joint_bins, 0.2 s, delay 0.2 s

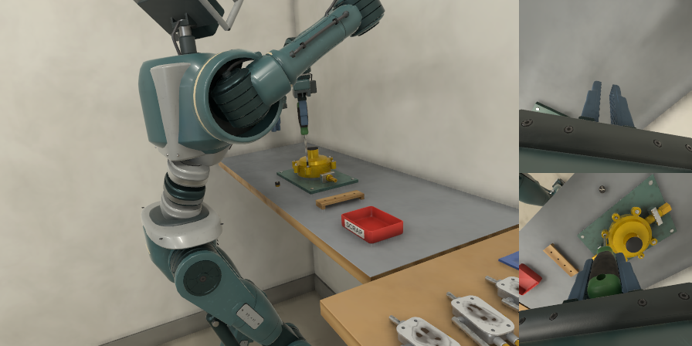R joints 118 8 -102 100 -65 79 117, 363 39 209, 2 -1 -100, 49 87 0, 31. L joints 92 68 -90 94 91 -92 131, 463 401 131, 0 0 -100, 96 27 0, 15. Torso joints 400. Base. Camera -234 -866 380, 41 87 -29, 88 -45 -11

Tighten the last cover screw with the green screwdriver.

121 130 137 128 121 135 71 0 128 128 128 128 128 128 128 34 128 128 128 128
